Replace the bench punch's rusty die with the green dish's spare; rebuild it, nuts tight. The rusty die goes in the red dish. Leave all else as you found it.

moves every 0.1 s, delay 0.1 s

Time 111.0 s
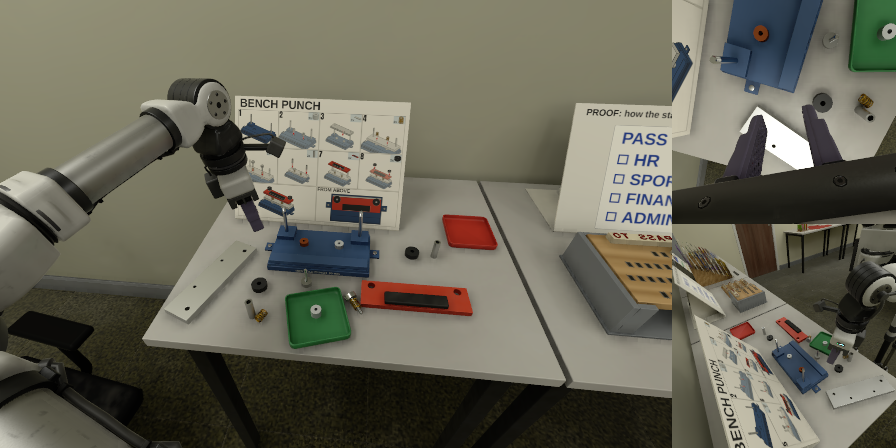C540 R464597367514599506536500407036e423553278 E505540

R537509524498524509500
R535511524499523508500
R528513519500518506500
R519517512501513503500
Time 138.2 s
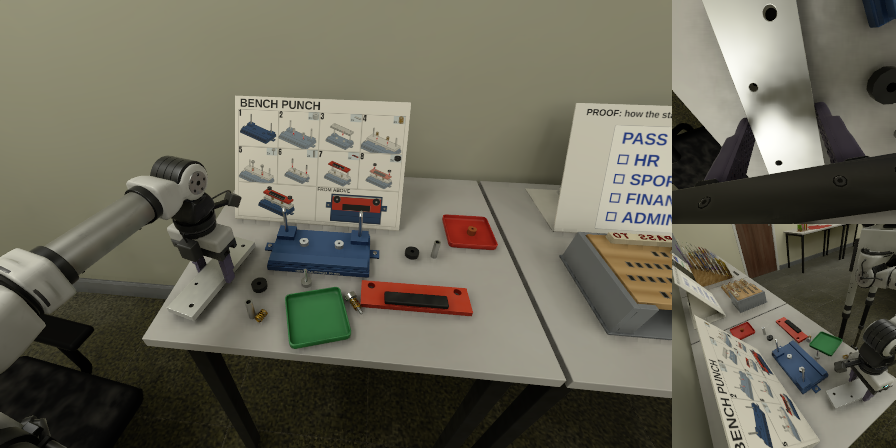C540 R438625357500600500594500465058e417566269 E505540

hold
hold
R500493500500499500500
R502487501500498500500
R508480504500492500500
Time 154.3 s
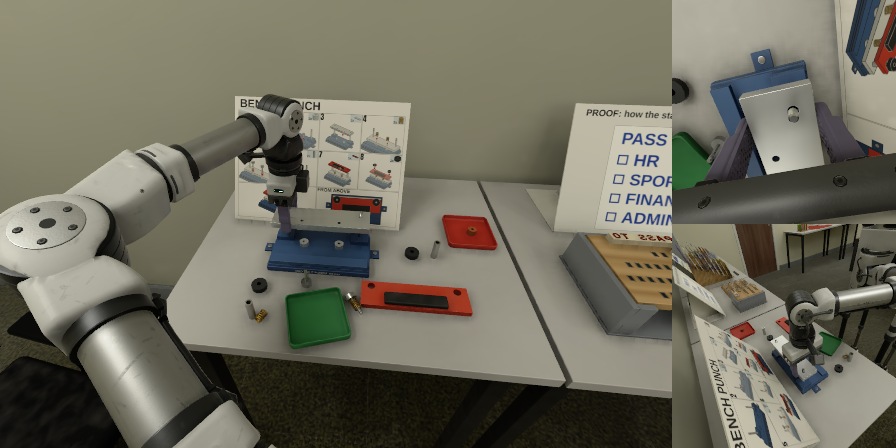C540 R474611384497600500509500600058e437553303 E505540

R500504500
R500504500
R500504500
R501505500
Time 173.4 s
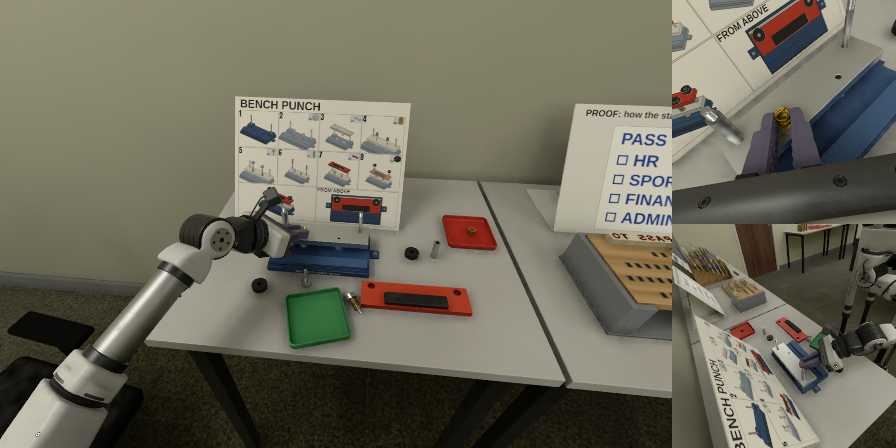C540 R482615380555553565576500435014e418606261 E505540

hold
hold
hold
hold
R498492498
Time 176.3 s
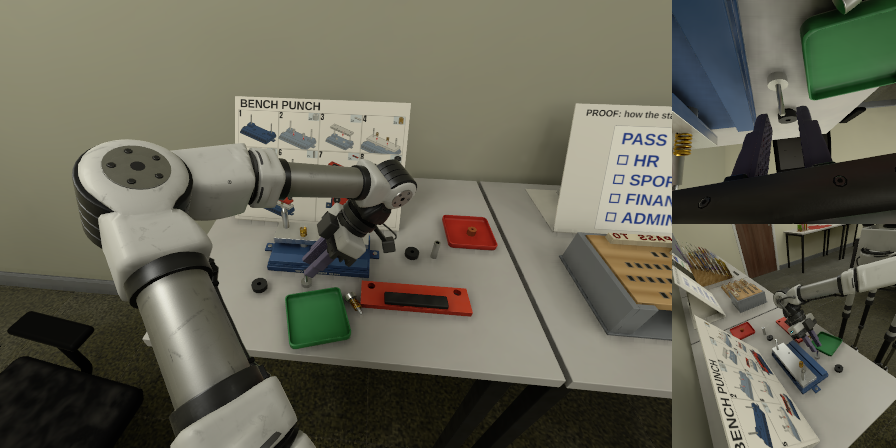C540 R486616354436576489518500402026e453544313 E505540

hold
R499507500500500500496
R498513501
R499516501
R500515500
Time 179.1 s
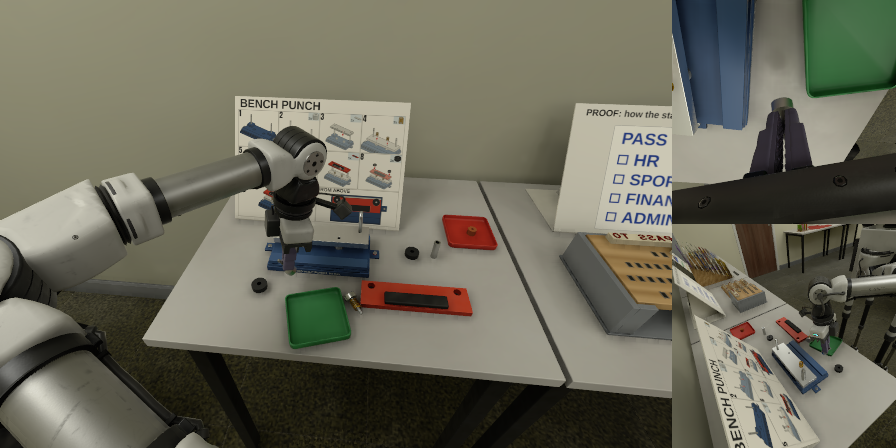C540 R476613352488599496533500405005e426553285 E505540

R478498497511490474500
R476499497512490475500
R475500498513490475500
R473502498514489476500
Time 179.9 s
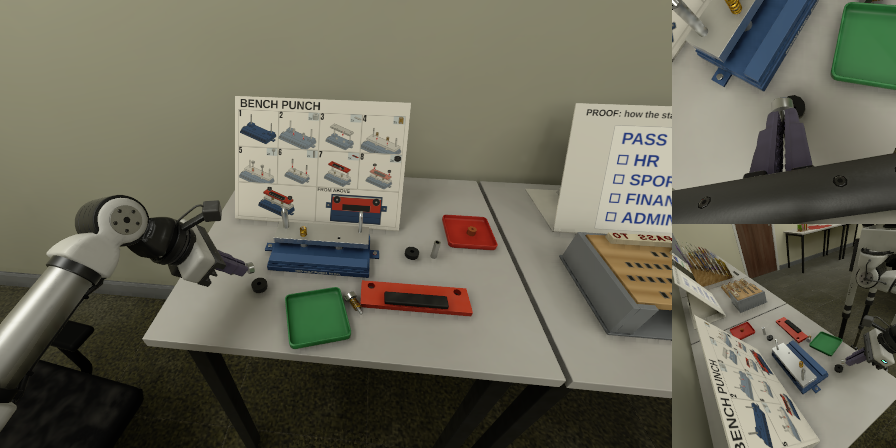C540 R455613350552576539560500420005e414594241 E505540

R481514499515493482500
R489519500511496488500
R497521501506498492500
R501518500503500496500
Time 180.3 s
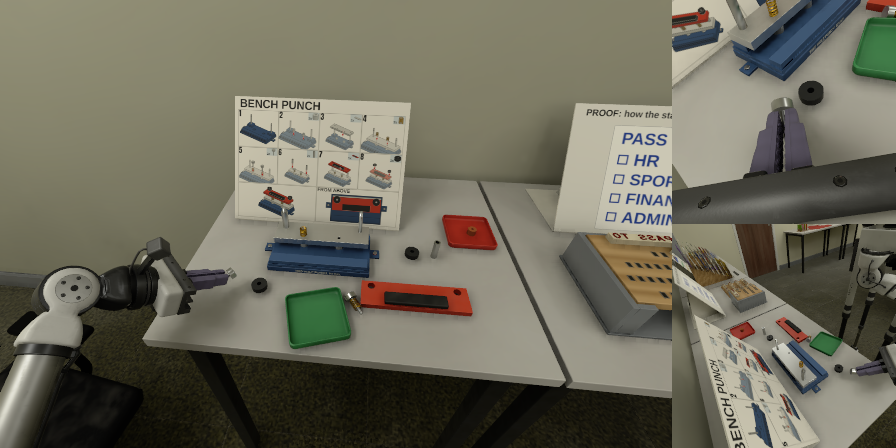C540 R447619349563551558568500426005e422617230 E505540

R500512500
R500506500
hold
hold
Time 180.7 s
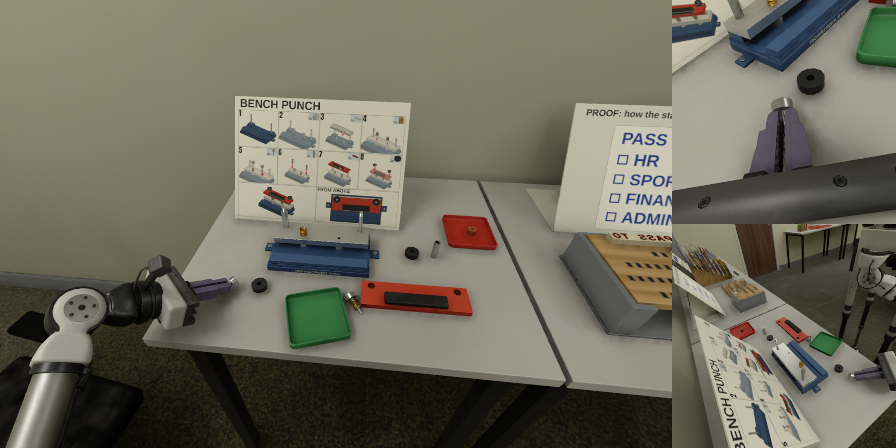C540 R447624349565547560568500426005e425622230 E505540

hold
R500501500
R500503500
R500504500
R500503500
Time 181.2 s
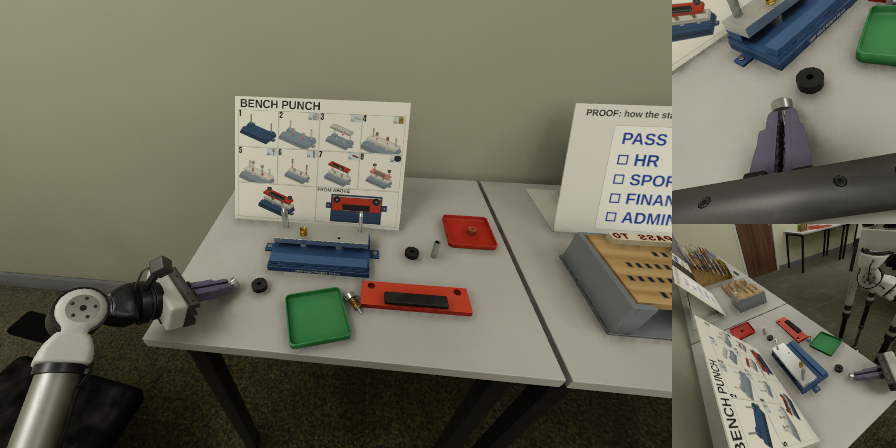C540 R447625349565547560568500426005e425622230 E505540

R500502500
R500502500500500500526
hold
hold
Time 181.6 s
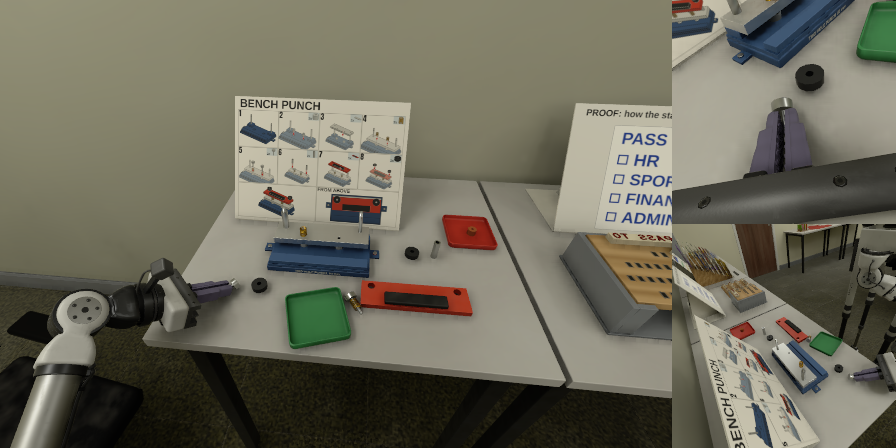C540 R447626349565547560568500426005e425623229 E505540

hold
hold
hold
hold
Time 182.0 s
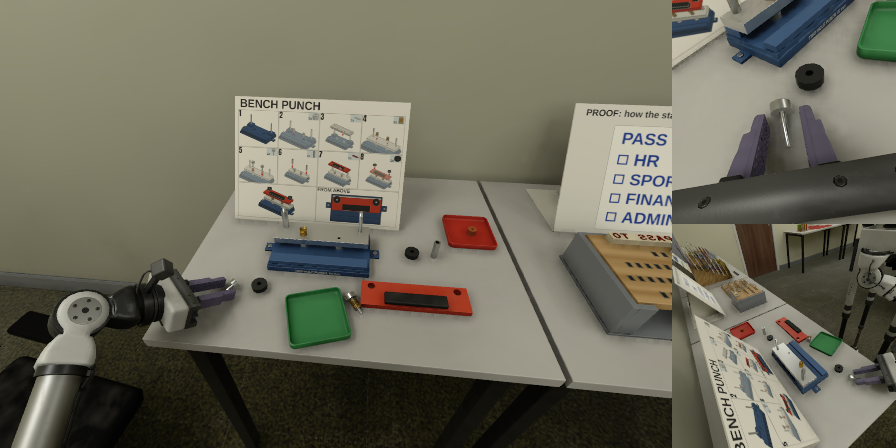C540 R447626349565547560568500426031e426623229 E505540

hold
R499493500498500502500
R499486500495500505500
R500483500490500511500
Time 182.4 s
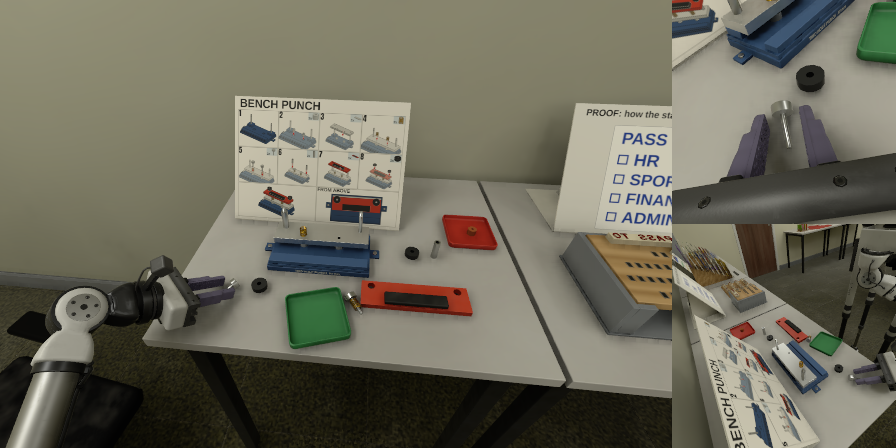C540 R447624349564550559568500426031e425622230 E505540

R501484500485499517500
R502488501482499521500
R504492504480499522500
R504497505479499522500
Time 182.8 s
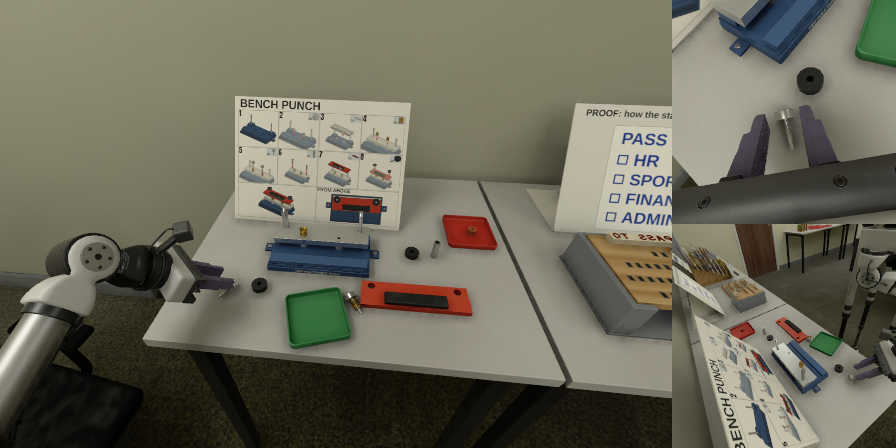C540 R447618350547576545568500427031e416601235 E505540

R504499504479499523500
R502501502479499523500
R502502502478499523500
R501503502478499522500
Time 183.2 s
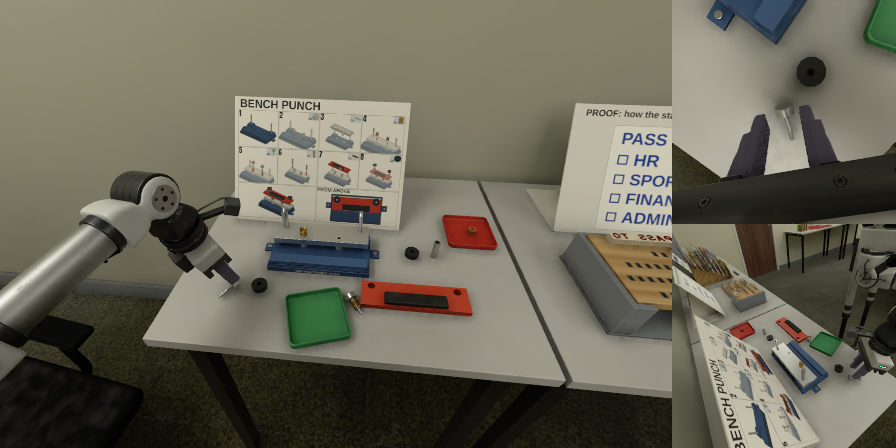C540 R448618351518597518570500428031e413574252 E505540

R501504501479499522500
R501505500481499521500
R501505500483499518500
R501503501487500513500
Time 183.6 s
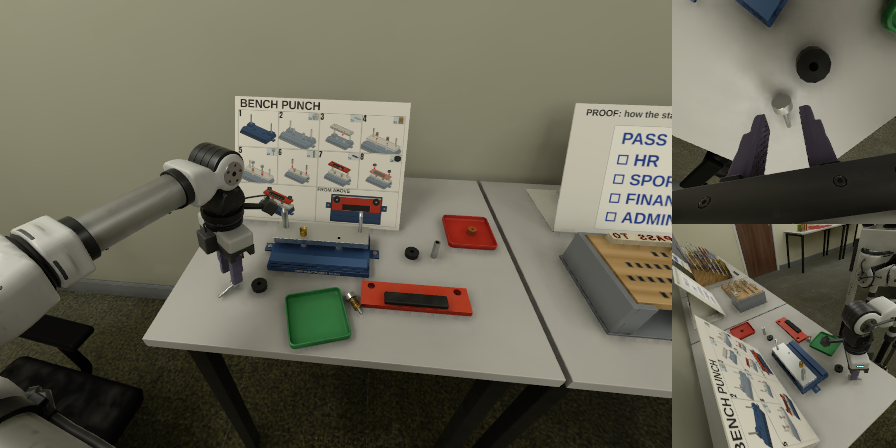C540 R449620351487598488571500429031e420558274 E505540

R500502501492500508500
R500501500496500504500
hold
hold
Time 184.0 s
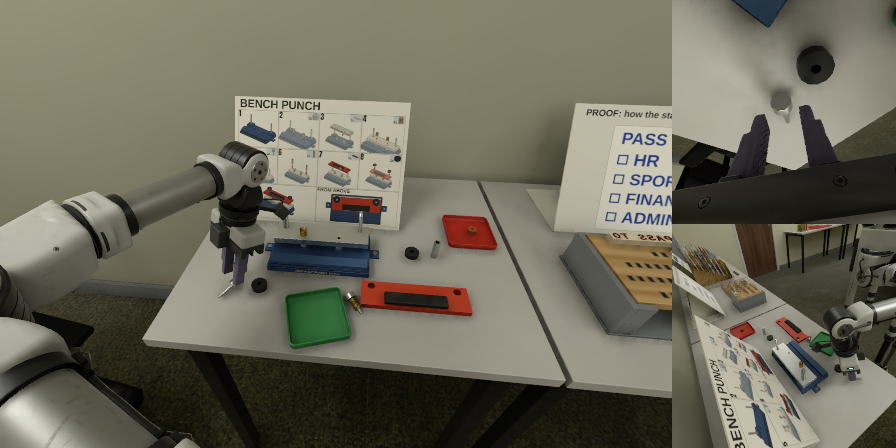C540 R449621352477595477571500429031e425554284 E505540

hold
R499506500
R498512499
R499514499
R500513500
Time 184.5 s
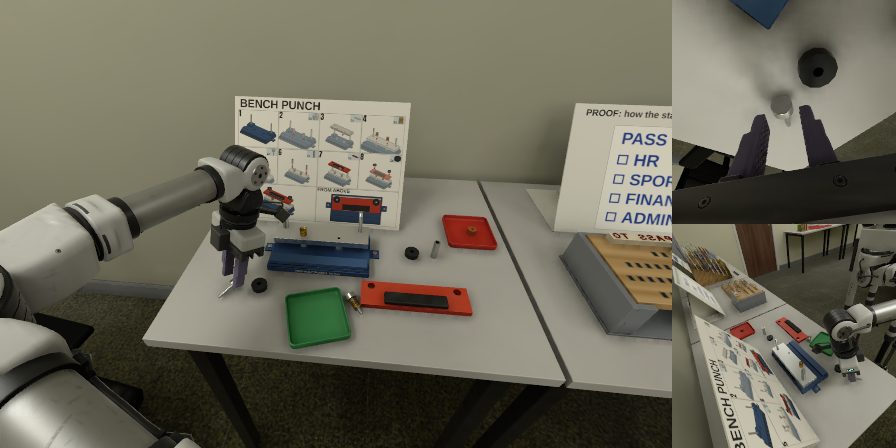C540 R448623351477595477571500429031e425555284 E505540

R500510500
R500507500
R500503500
hold
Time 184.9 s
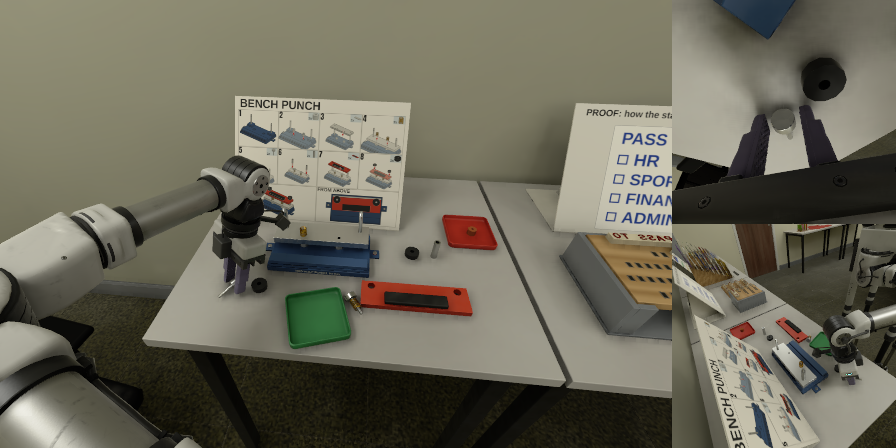C540 R448627351477595477571500429031e424558284 E505540

R500500500500500500479
hold
hold
hold
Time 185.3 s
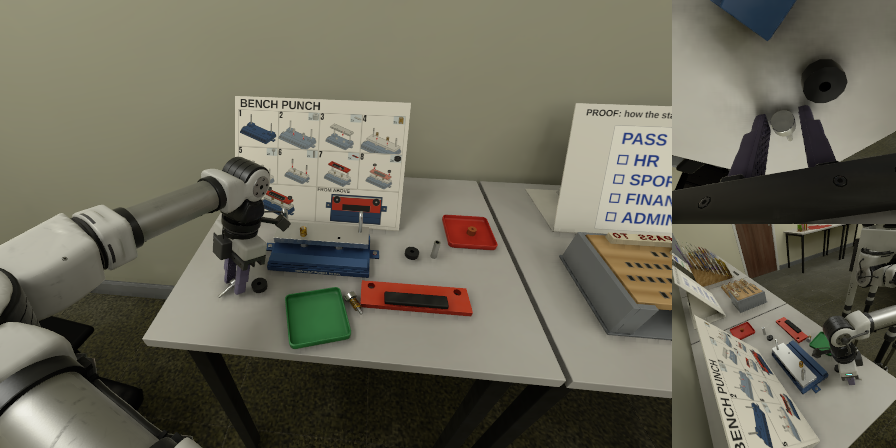C540 R448628351477595477571500429022e424558284 E505540

hold
hold
R500491501502500499500
R501480501504500496500
R503470503509500491500
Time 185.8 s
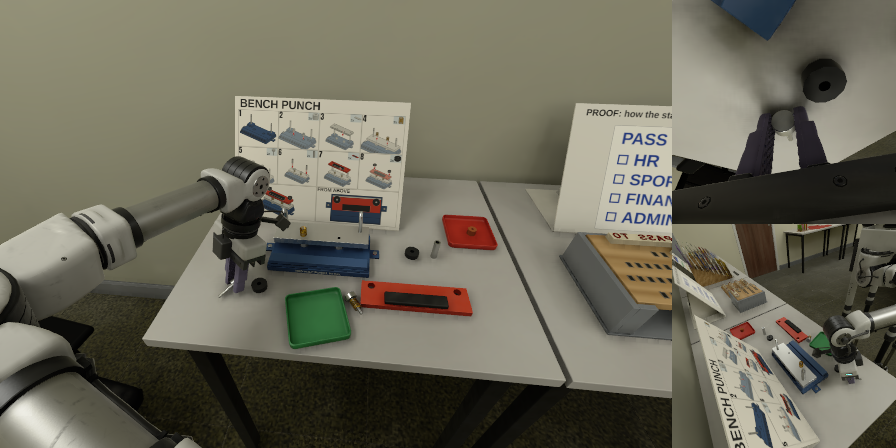C540 R449626351478595478571500429020e424557284 E505540

R507465505513500487500
R513467508517499483500e486509469
R520472512519499480500
R524476515520499479500
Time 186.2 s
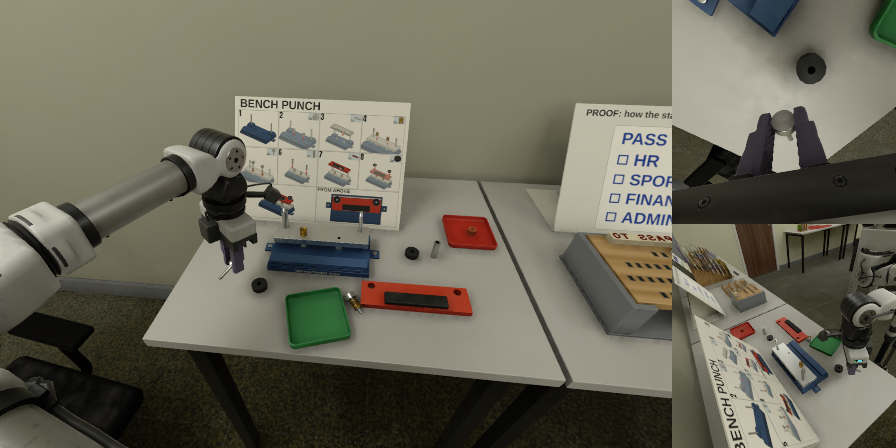C540 R452613354495600496571501430020e420556273 E505540

R527478517520498479500
R528480518521498479500
R529483519521498479500
R530486522521498480500
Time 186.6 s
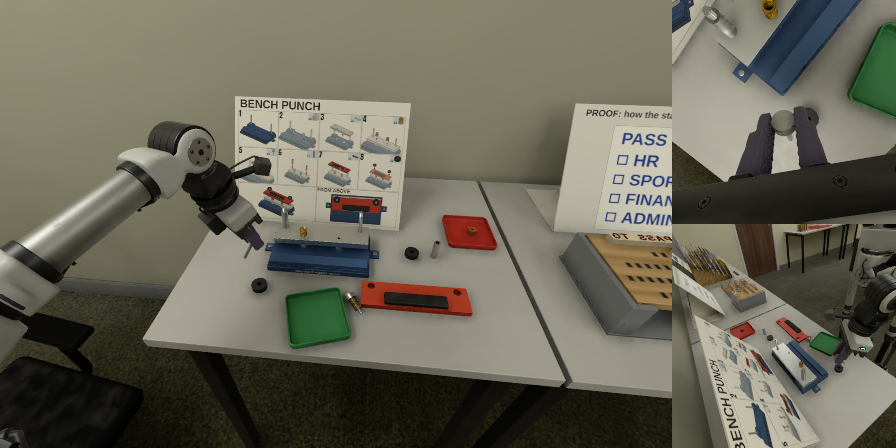C540 R463604361524594526573500431020e415567264 E505540

R531489526521498481500
R531491530520498482500
R530493531518498484500
R524495527514498487500
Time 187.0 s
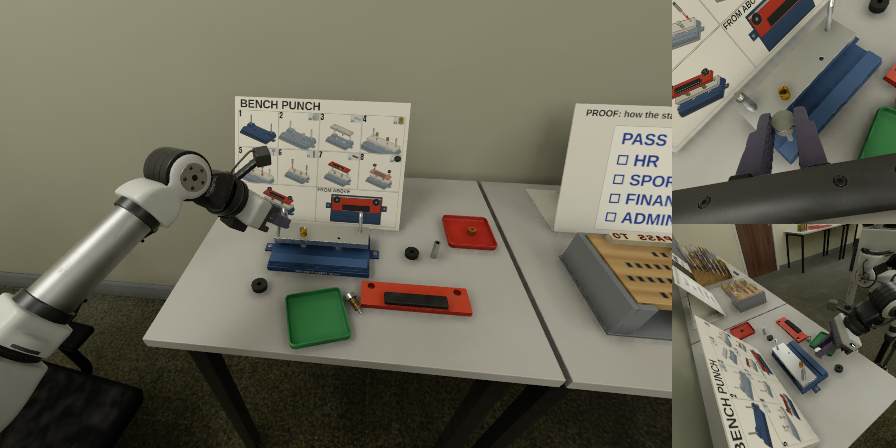C540 R476598372546572552575500434020e414584263 E505540

R517497520511498490500
R509505511507499494500
R504512504504500497500
R501513501
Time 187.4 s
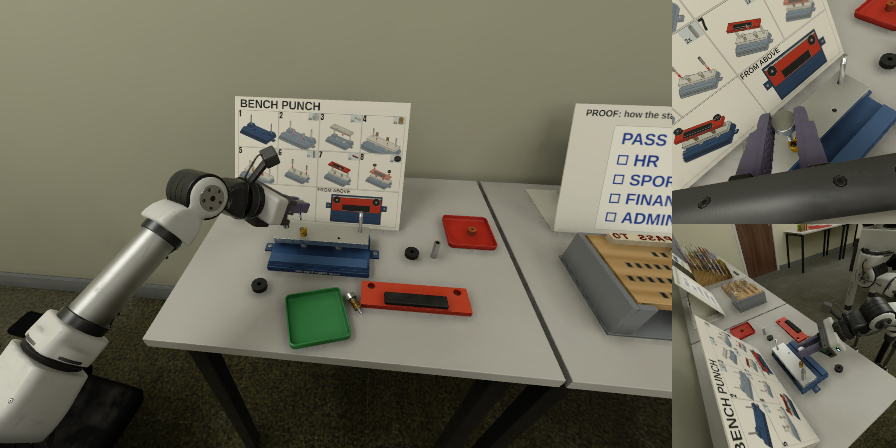C540 R483597380554555564576500435020e416595266 E505540

R500511500
hold
hold
hold
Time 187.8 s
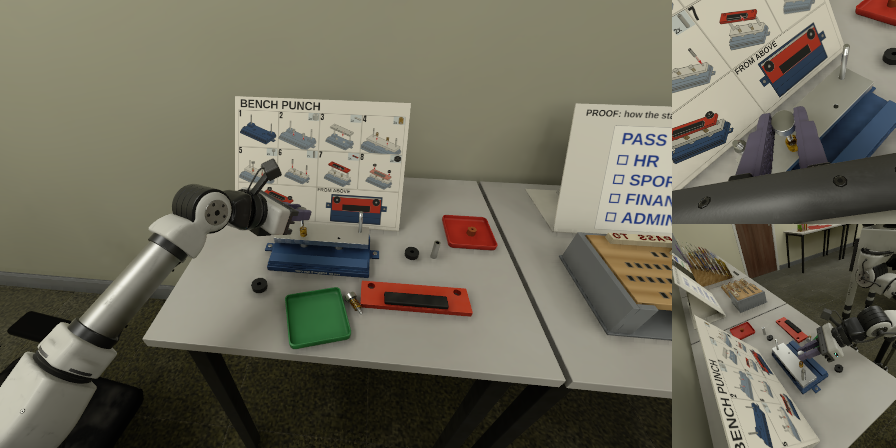C540 R483602381555553565576500435020e417599265 E505540

R500502500
R500505501
R499507501
R499507500
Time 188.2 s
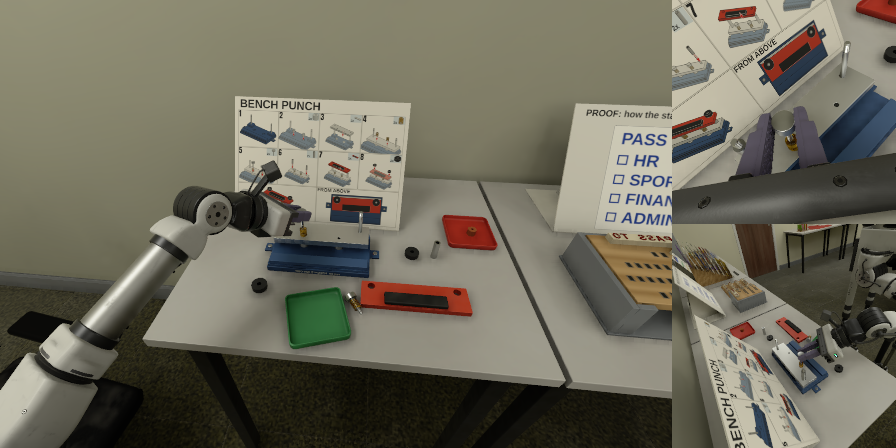C540 R483603381555553565576500435020e417599265 E505540

R499508499
R500509500
R500508500
R500506500
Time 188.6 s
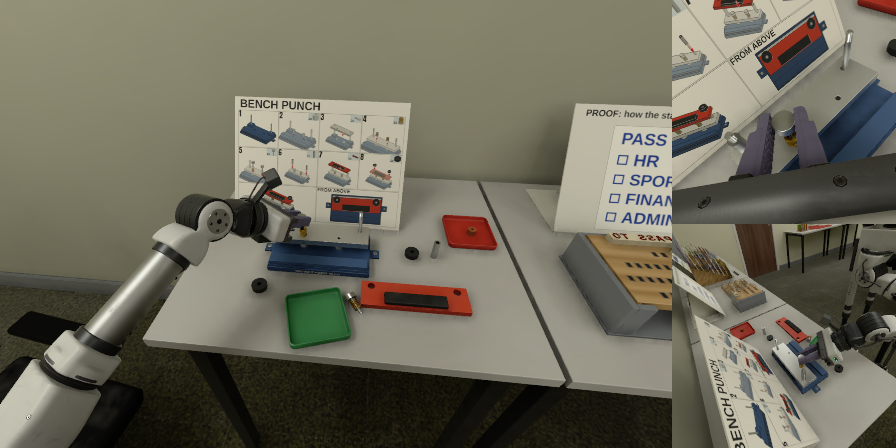C540 R483607381555553565576500435020e417601264 E505540

R500504500
hold
R500501500
hold
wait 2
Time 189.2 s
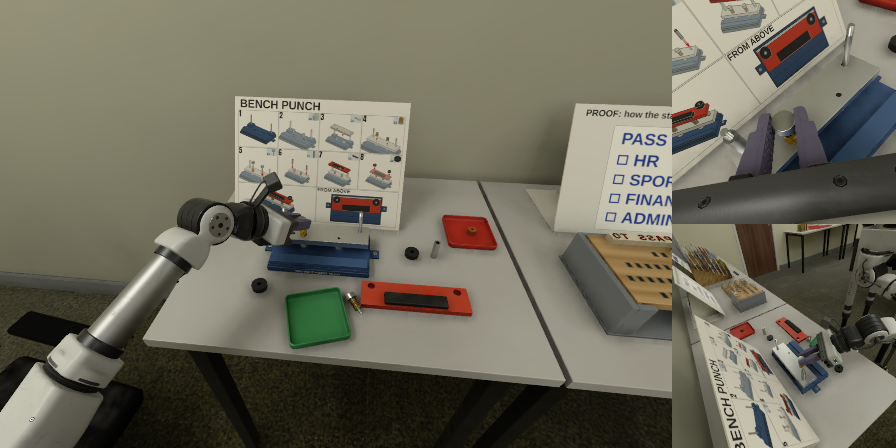C540 R483608381555553565576500435020e417602263 E505540

hold
R501501500
hold
R501501500
R500501500
R500502500
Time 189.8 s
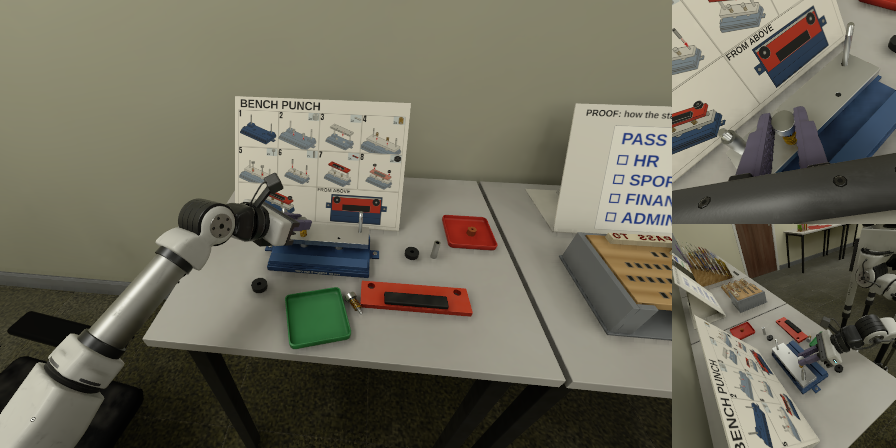C540 R483609381555553565576500435020e417602264 E505540

hold
R500501500
R500501500
hold
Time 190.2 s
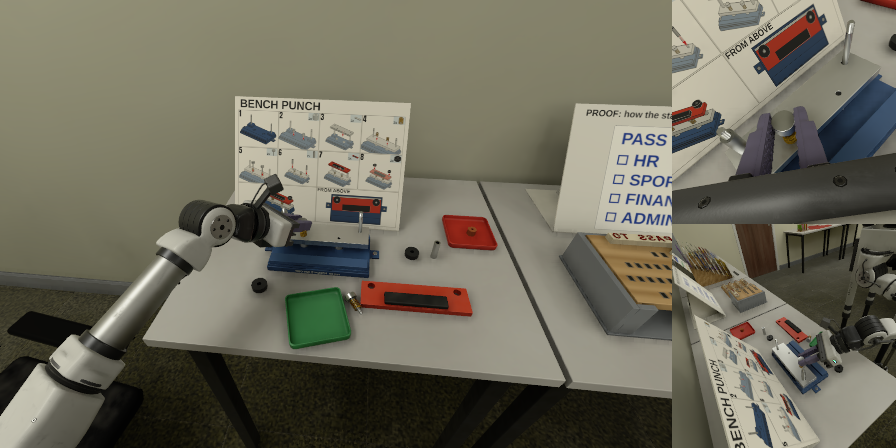C540 R483609381555553565576500435020e417603263 E505540

R500501500
hold
hold
hold
R500502500
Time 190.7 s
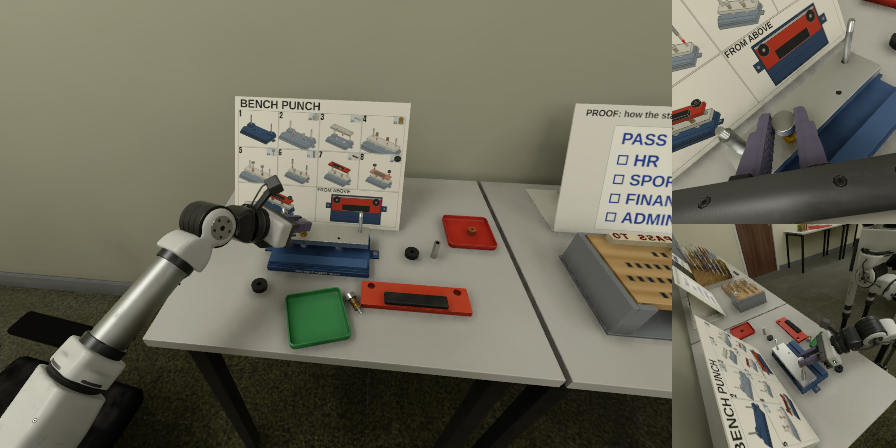C540 R483610381555553565576500435020e417603263 E505540

R500504500
R500505500
R500504500
R500503500
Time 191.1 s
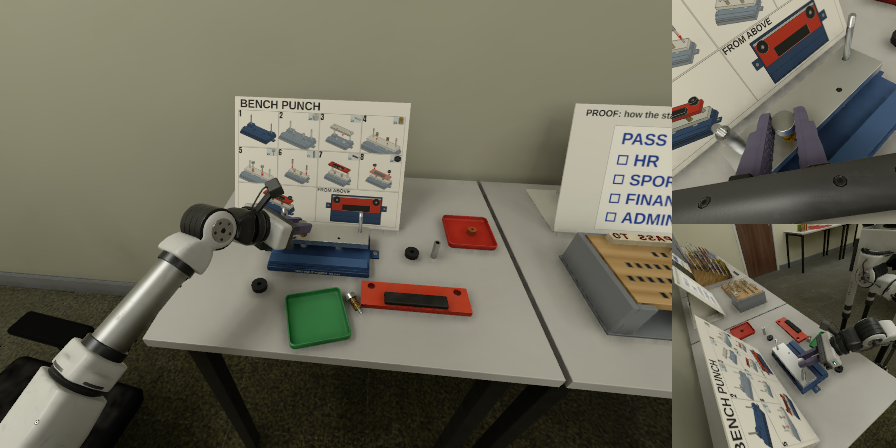C540 R483611381555553565576500435020e417604263 E505540

R500502500500499499515
R500501500500499499512
R500501500500500500500
hold
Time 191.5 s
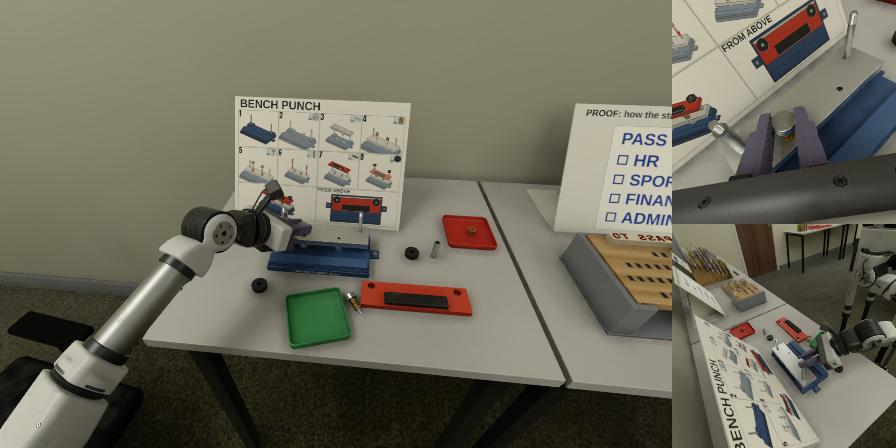C540 R483612381555553565577500436021e418604263 E505540

hold
hold
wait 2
R497492498499500501500
R495484496497500502500
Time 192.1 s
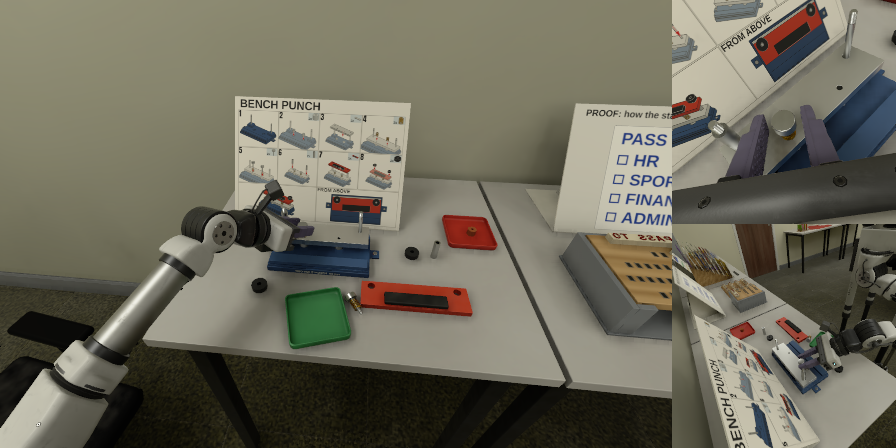C540 R483612381555553565577500436032e418604263 E505540

R494479492494500505500
R496479490492499507500
R504485486488493509500
R511492482485487511500
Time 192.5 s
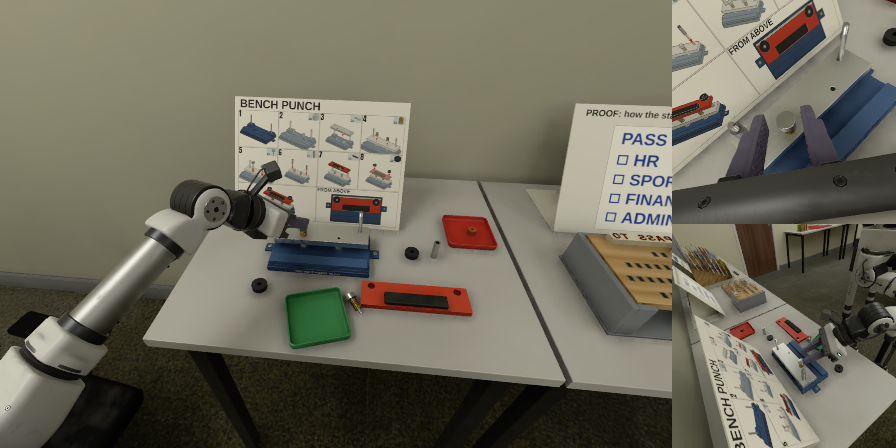C540 R481604377549563560578500437032e416594264 E505540

R517497478482481512500
R520499476481477510490
R522500475481475508500
R522500473481474507500
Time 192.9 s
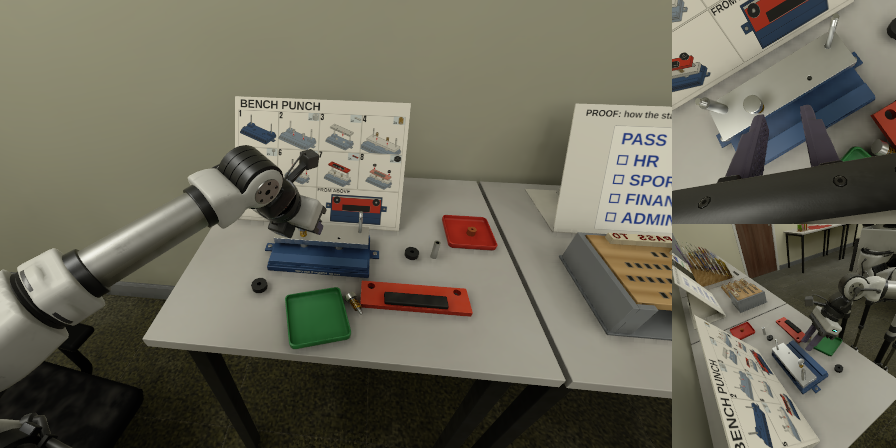C540 R489602368521584551593499462032e417568270 E505540

R523501471481474505500
R524502469481474502500e522473531
R524504467483474500500e518492531
R525507466484475500500e515495527
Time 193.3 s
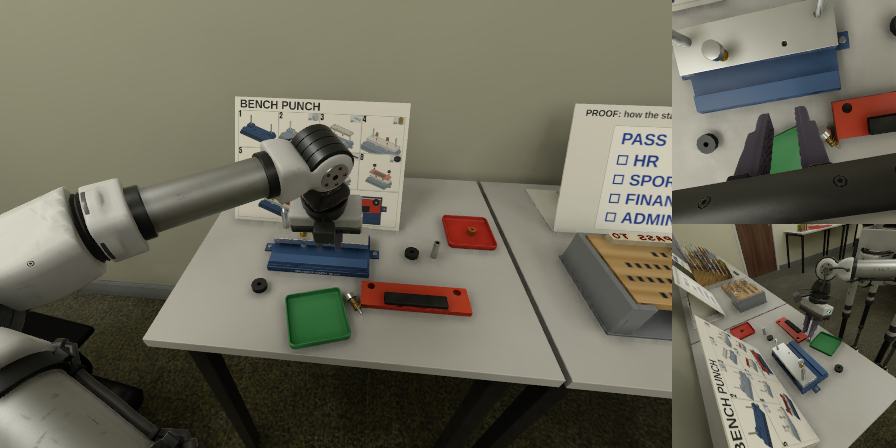C540 R498603355500595530600500500022e426550282 E505540

R525511465486476498500e513504525
R525513465487477497500e511509523
R522516469488478496500e508508517
R518519475490480496500e507505512
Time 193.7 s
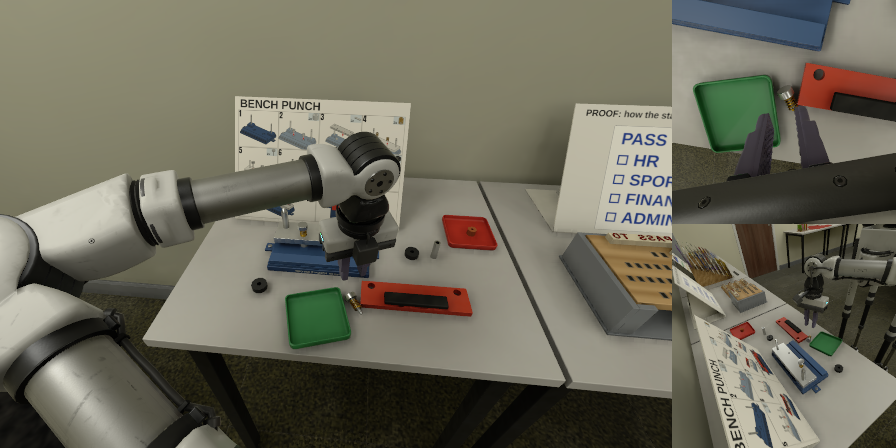C540 R509607341496599510594500534022e431551293 E505540

R511523485492485497500
R505524494495490498500
R501520499497495498500
R500514500499498499500
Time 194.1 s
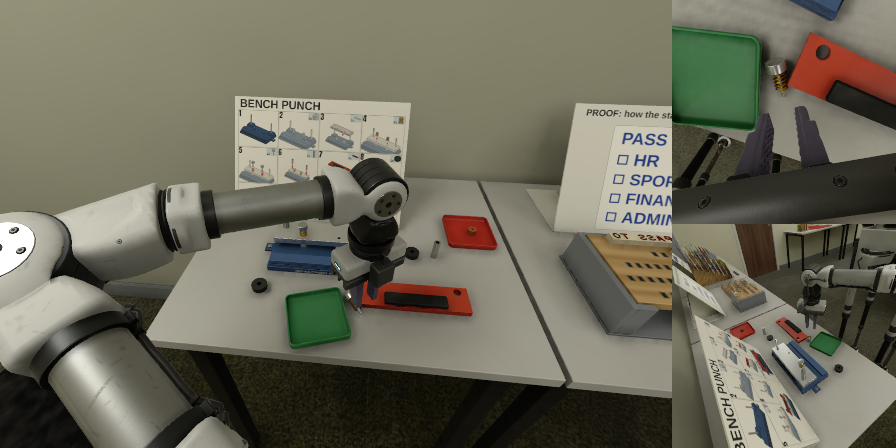C540 R513617335499600500585501552022e433554297 E505540

R500508500
R500503500500500500500
R500500500
hold
R500501500500500500491
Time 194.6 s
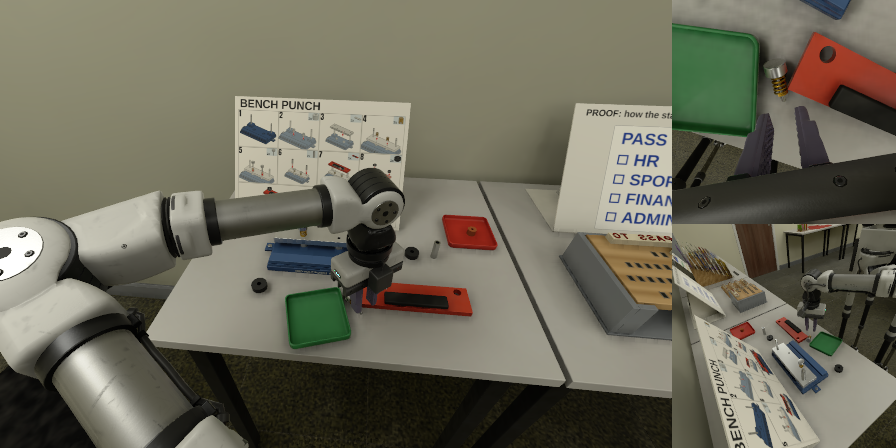C540 R513620335499600499585501553022e432556297 E505540

R499508501
R499515501500501500500
R500518500
R500517500
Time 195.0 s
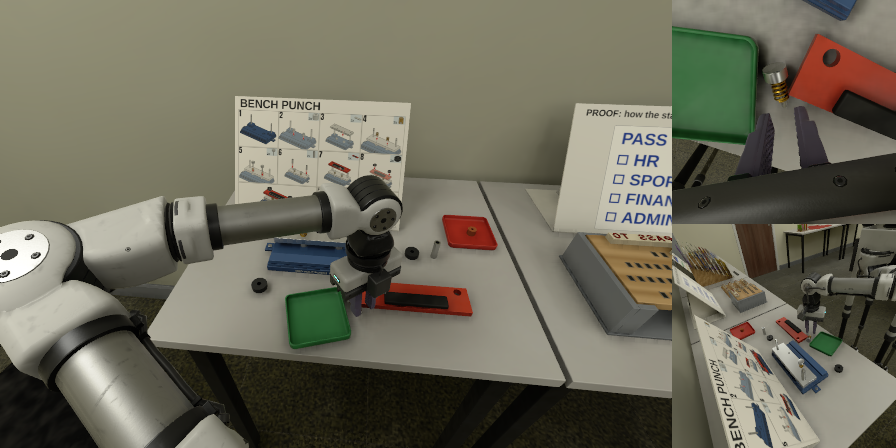C540 R513624336499600499585501552015e432557298 E505540

R500512500
R500507500
R500503500
hold
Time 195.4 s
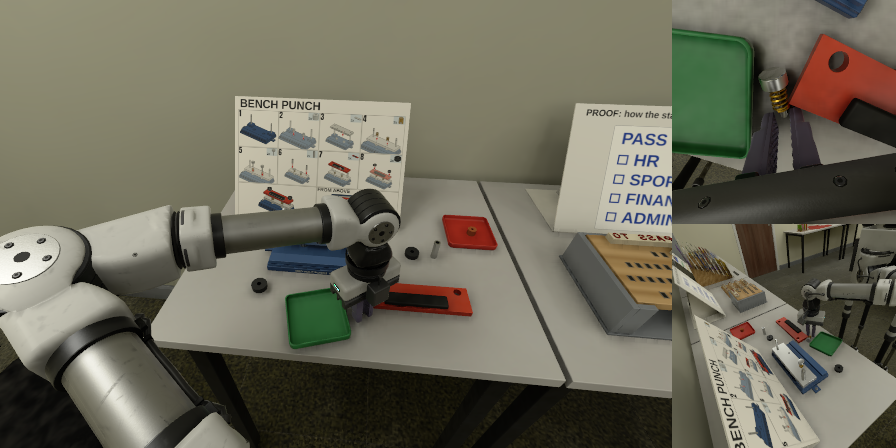C540 R513628335499600499585501552013e432559298 E505540

hold
R500500500500500500487
hold
hold
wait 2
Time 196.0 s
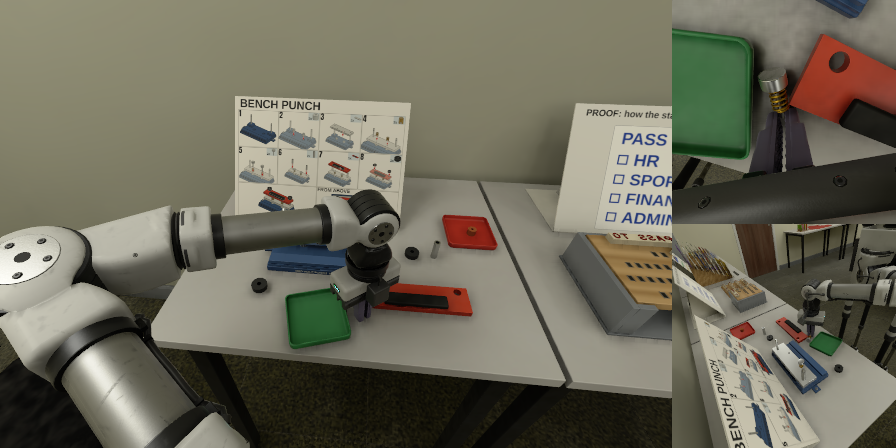C540 R513628335500600499585501552005e432560299 E505540

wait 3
R500499500
R499497499
R499494499
R499492500
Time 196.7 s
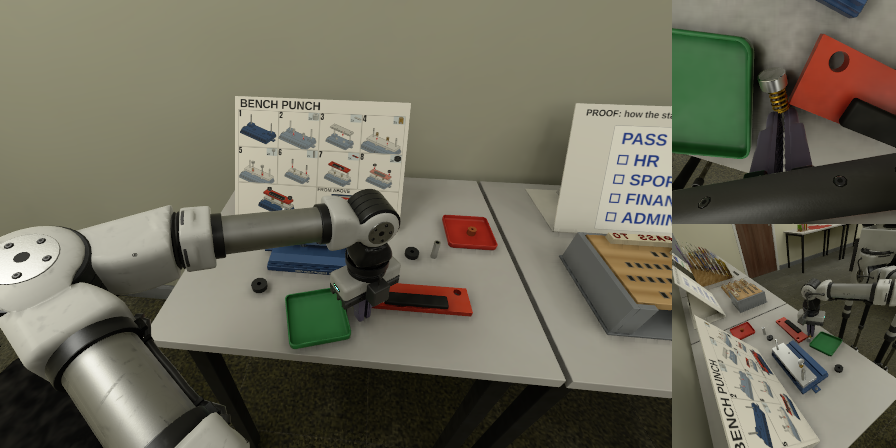C540 R513628335499600499585501552004e432559298 E505540

R500491500
R500491500
R500494500
hold
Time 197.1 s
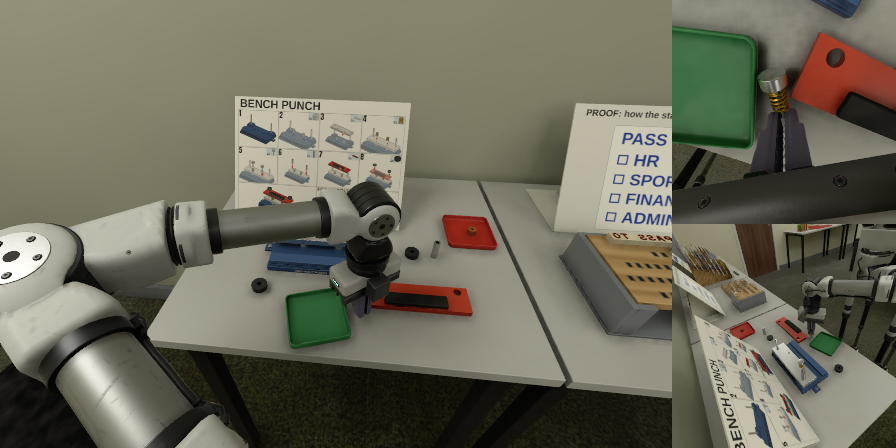C540 R513624335499600499585501552004e432558297 E505540

hold
R500491500
R500483500
R499478503
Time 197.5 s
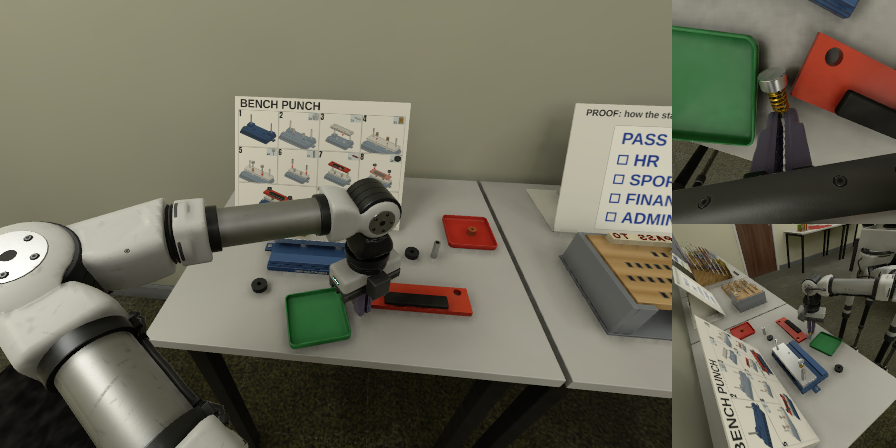C540 R513623335500600499585501552004e432557297 E505540

R498479507500499499500
R496482515500497499500e501497500
R493486523500495500500e503499504
R493489527500495500500
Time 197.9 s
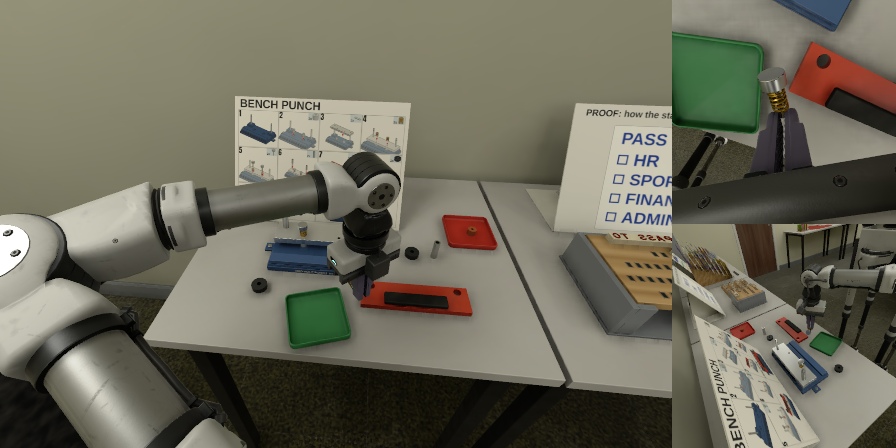C540 R511614339500600499584500554004e432554296 E505540

R492492528500495501500
R492494529500494500500
R492495530501494500500
R491497530501494500500
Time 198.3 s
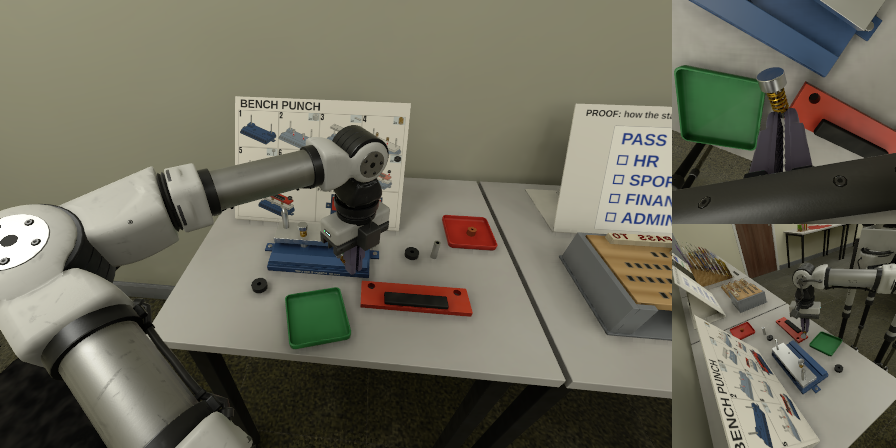C540 R508610350500600498580501561004e435553299 E505540

R492499529501495500500
R492501529500495500500
R491501530500494500500
R492501530500494500500
